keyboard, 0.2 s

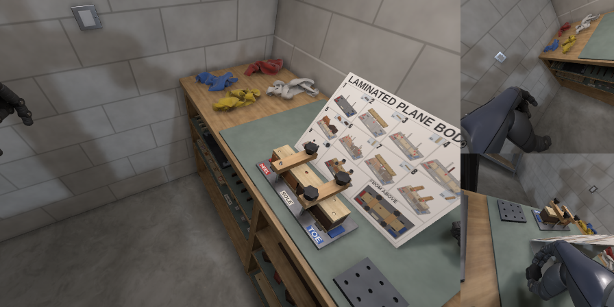R 558 502 200, 0 100 0, -93 0 36, 28, tips 15 25 124, 24 68 125, 6 69 125, -10 43 56, -22 42 51. L -383 250 289, 0 100 0, 0 0 -100, 44, tips 15 -6 124, 15 -87 125, 6 -44 74, -10 -40 66, -21 -39 59. Base. Head 0 46. Camera 592, 0 72 69, 100 0 0

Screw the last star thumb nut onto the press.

R> d5 r21 s19 x15
